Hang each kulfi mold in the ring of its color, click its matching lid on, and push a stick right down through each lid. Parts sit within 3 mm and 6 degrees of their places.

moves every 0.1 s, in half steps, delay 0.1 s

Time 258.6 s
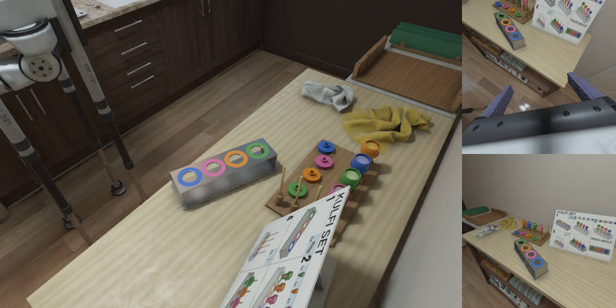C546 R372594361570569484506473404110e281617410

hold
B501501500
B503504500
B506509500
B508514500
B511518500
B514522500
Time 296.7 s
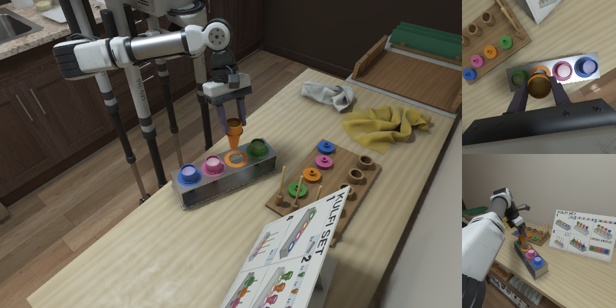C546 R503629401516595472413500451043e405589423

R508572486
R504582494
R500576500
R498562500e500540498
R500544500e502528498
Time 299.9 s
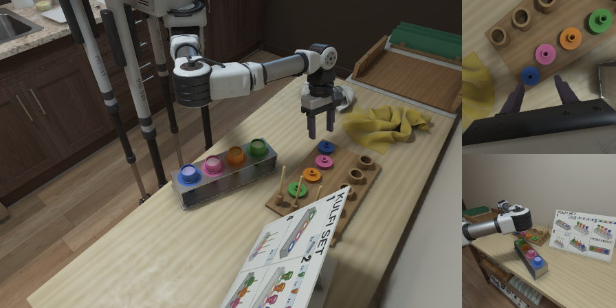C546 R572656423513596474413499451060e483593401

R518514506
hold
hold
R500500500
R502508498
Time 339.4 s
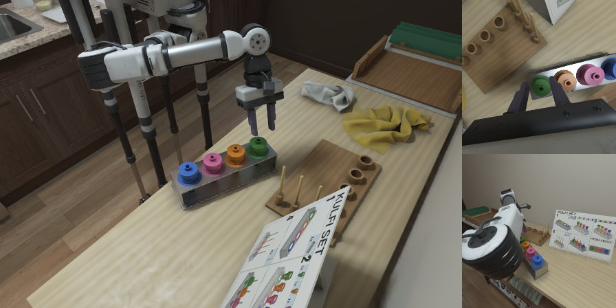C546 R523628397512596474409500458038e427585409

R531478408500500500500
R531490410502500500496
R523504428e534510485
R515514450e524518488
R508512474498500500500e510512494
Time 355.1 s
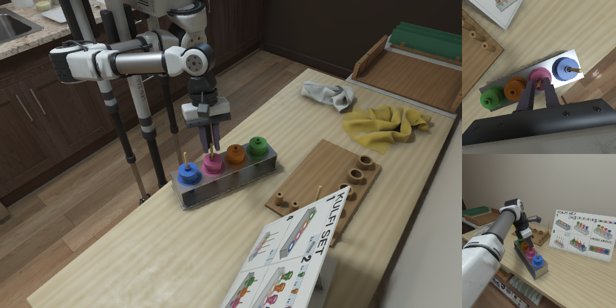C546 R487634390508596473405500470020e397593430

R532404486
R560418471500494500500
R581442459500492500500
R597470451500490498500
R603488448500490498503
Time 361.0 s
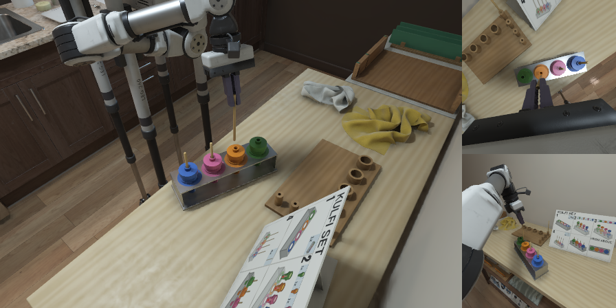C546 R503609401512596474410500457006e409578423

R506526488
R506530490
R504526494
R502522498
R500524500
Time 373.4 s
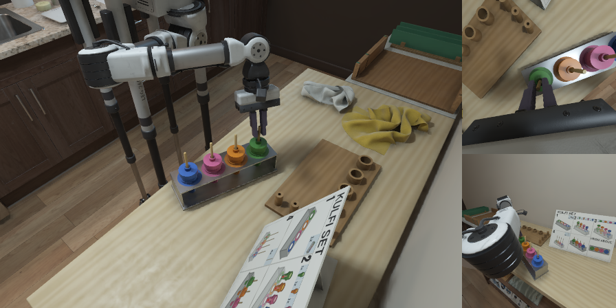C546 R520640407508596473405500470020e426586409

hold
R500494500
R500472500
R498444502500500500530
R494414508
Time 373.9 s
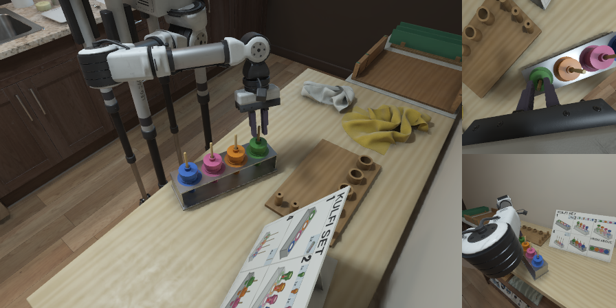C546 R520636407508596474405500470020e425583410

R488398518500500500540
R477398534500500500540e490458520
R467410548500500502540e482464522
R465432553500500502540
R469454544500500502539
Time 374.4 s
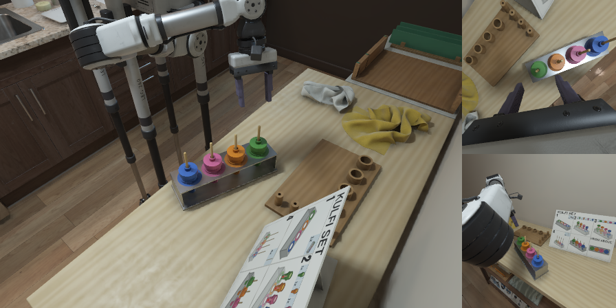C546 R514612414508596473405500470078e422573416

R480476526
hold
hold
hold
hold
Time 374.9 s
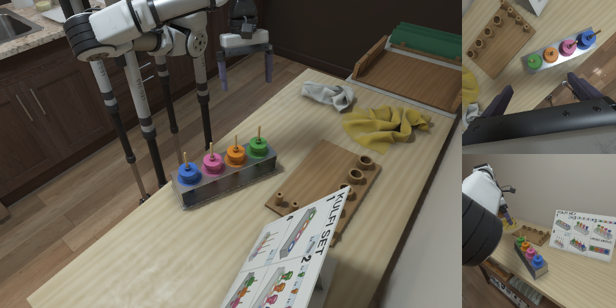C546 R511607419508596473405500470110e421571417

hold
hold
hold
hold
hold
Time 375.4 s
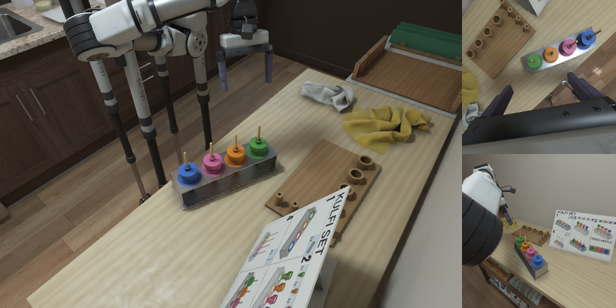C546 R511607419508596473405500470110e421571417

hold
hold
hold
hold
hold
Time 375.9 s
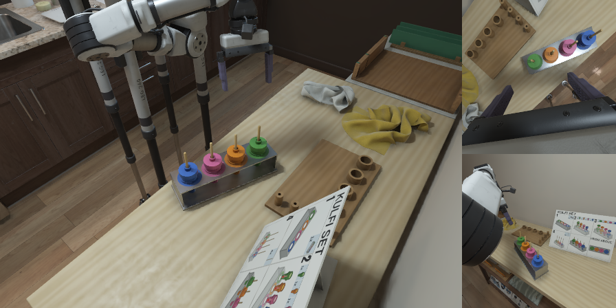C546 R511607419508596473405500470110e421571417

done
